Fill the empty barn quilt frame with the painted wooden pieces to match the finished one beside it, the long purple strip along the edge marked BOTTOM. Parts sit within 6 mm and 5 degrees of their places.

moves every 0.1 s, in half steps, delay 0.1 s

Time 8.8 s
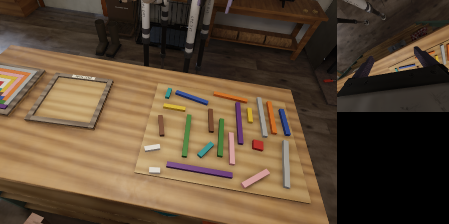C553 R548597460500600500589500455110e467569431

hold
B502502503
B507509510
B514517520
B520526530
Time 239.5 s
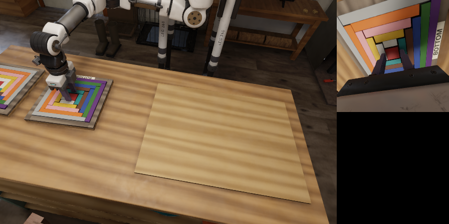C553 R409652381499600501511499599038e442590466

R514430510500500500540
R519414514500500500540
R524406517498500499540
R526402520501500498540
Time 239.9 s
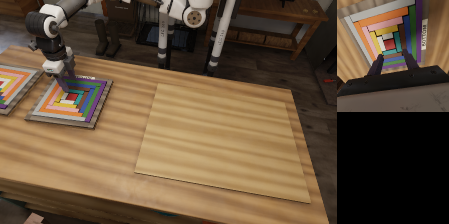C553 R413636384499600500511500599068e444582470

R526404520501500498540
R525414515500500500527
R521426514500500500500
R515446513
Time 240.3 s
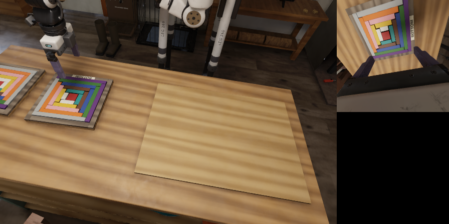C553 R418617387499600500511500599110e447572473

R509464507
R503484503
hold
hold
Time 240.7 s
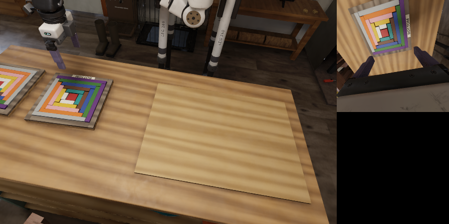C553 R419613388500600500511500599110e448570473

R500500500
hold
hold
hold
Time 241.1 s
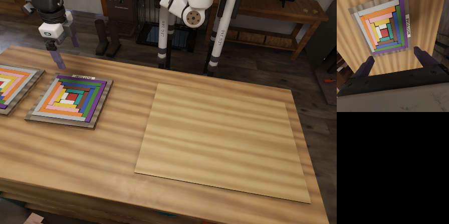C553 R419613388500600500511500599110e448570473

hold
hold
hold
hold
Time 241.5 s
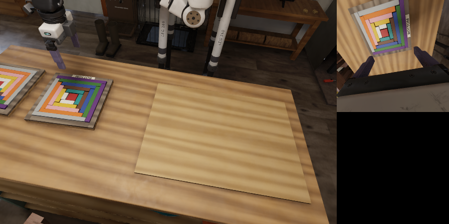C553 R419613388500600500511500599110e448570473

done
